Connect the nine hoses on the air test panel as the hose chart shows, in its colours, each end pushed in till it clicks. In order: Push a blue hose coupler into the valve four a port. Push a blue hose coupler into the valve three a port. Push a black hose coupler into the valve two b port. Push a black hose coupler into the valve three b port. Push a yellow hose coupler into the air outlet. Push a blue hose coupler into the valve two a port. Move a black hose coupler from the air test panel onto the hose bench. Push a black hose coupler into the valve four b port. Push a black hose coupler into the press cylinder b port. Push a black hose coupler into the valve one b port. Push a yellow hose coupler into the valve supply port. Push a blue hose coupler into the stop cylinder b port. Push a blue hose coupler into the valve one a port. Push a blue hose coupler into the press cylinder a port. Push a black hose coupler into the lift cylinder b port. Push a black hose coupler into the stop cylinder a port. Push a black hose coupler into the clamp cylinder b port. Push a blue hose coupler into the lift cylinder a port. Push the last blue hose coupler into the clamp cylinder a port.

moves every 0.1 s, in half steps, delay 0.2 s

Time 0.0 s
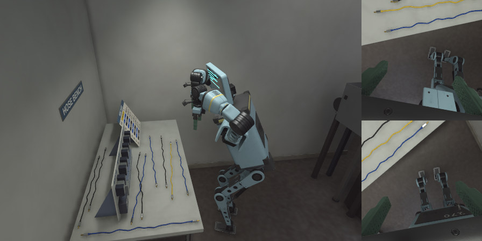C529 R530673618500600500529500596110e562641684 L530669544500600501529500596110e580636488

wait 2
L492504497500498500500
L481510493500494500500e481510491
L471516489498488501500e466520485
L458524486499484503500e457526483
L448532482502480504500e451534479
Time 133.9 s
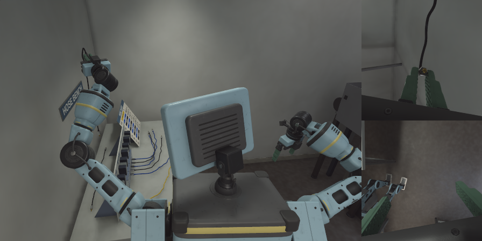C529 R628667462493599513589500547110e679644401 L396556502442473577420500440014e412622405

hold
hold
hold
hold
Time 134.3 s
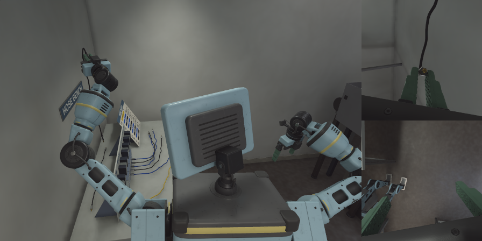C529 R628667462493599513589500547110e679644401 L396556502442473577420500440014e412622405

hold
hold
hold
hold
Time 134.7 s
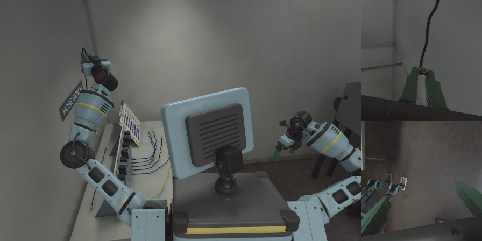C529 R628667462493599513589500547110e679644401 L396556502442473577420500440014e412622405

hold
hold
hold
hold
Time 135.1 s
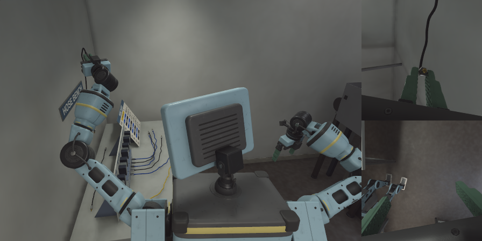C529 R628667462493599513589500547110e679644401 L396556502442473577420500440014e412622405

hold
hold
L513502505499502498500
L532508512497506497500
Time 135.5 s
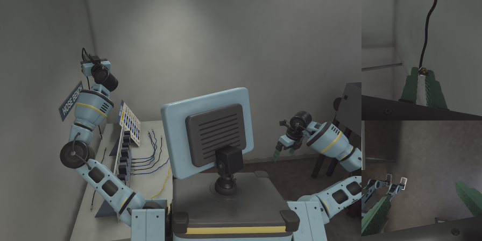C529 R628667462493599513589500547110e679644401 L396556502442473577420500440014e412622405

L558514522491510495500
L579522532488514492500
L599530543485518491500
L612536552484522490500e533478529
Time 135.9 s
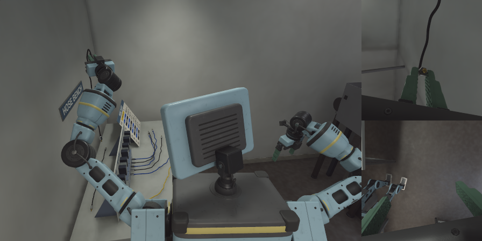C529 R628667462493599513589500547110e679644401 L404558505445478581417500444014e414620408

L612542556482522490500
L607546561483520492500
L599554567483520492500
L594560571484518494500
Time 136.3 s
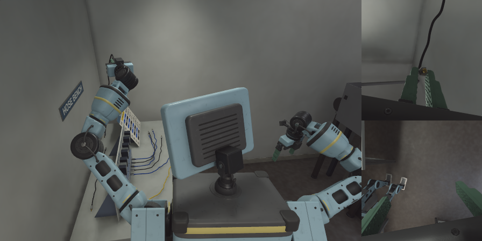C529 R628667462493599513589500547110e679644401 L428566516458492590410500457014e422617415

L584562573487516495500
L580566578487514495500e548502546
L572572579487512495500
L567576579489510496500
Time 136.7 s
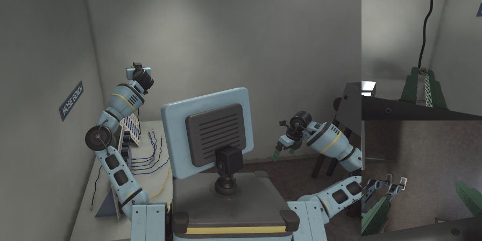C529 R628667462494599513589500547110e679644401 L450581534471506595404500470014e432617426

L560578578490510498500
L556580578490508498500
L551578571490506498500
L548578566493506499500
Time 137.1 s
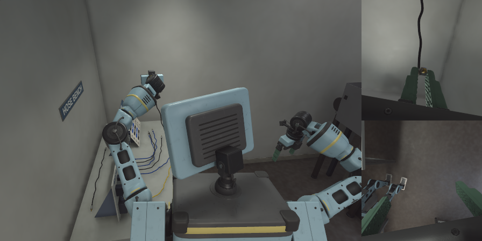C529 R628667462493599513589500547110e679644401 L462596549477513596403500477014e443622437

L543576560493504499500
L538578553492504497500
L536580545492502497500
L533584538493500499500
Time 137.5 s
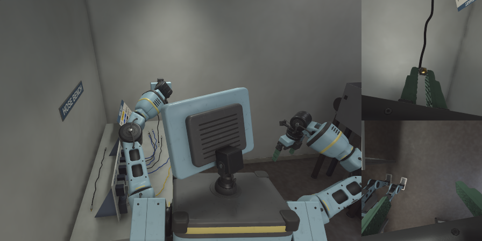C529 R628667462493599513589500547110e679644401 L472613564481520596402500480014e455629446

L531588525493500499500
L527588512491500500500
L523588494490498498500e491520504
L521590475490494498500
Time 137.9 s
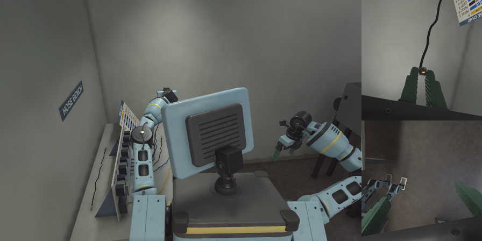C529 R628667462493599513589500547110e679644401 L479631571481526595402500481014e461637450

L516588453492492497500
L511590438490492498500
L506582422489490496500
L507582411489488496500
